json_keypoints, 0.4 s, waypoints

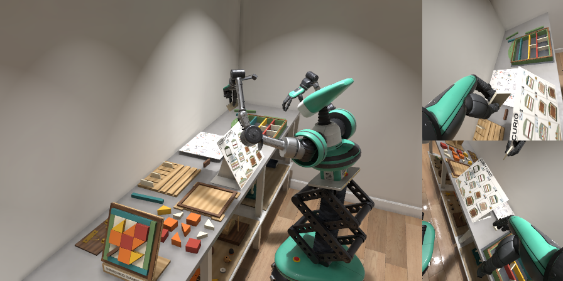R 365 -180 306, -1 0 -100, 61 79 -1, 96, tips 15 -12 123, 21 106 124, 4 106 125, -13 107 122, -28 104 102. L 529 240 419, 0 0 -100, -82 57 0, 3, tips 15 -37 125, 24 -55 126, 6 -55 125, -10 -42 58, -21 -41 52. Base. Camera -606 1742 1089, 59 -68 -43, -76 -65 0
{"right": {"points": [366.1, -180.0, 426.3, 329.4, -225.9, 306.6, 400.5, -134.3, 305.9], "thumb": [15.1, -12.1, 123.1], "index": [21.1, 105.7, 124.2], "middle": [4.0, 106.4, 125.3], "ring": [-12.5, 106.8, 121.6], "little": [-28.1, 104.4, 102.2]}, "left": {"points": [528.8, 239.9, 538.8, 519.6, 246.7, 418.8, 538.4, 233.4, 418.9], "thumb": [15.2, -37.2, 124.7], "index": [24.0, -55.1, 126.1], "middle": [6.0, -55.3, 125.4], "ring": [-9.8, -41.9, 58.3], "little": [-21.3, -41.2, 52.3]}, "base": [0.0, 0.0, 0.000]}

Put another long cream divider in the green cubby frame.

{"right": {"points": [366.3, -177.7, 427.2, 329.5, -223.9, 307.7, 400.5, -132.2, 306.7], "thumb": [14.9, -12.0, 123.1], "index": [21.1, 105.6, 124.3], "middle": [3.9, 106.3, 125.3], "ring": [-12.6, 106.7, 121.6], "little": [-28.2, 104.3, 102.2]}, "left": {"points": [529.1, 241.3, 538.7, 521.7, 248.1, 418.7, 538.0, 236.5, 418.7], "thumb": [16.3, -45.4, 122.5], "index": [23.4, -50.1, 124.2], "middle": [6.3, -50.7, 123.4], "ring": [-9.9, -41.9, 58.5], "little": [-20.6, -39.9, 52.8]}, "base": [14.5, -60.5, 0.042]}
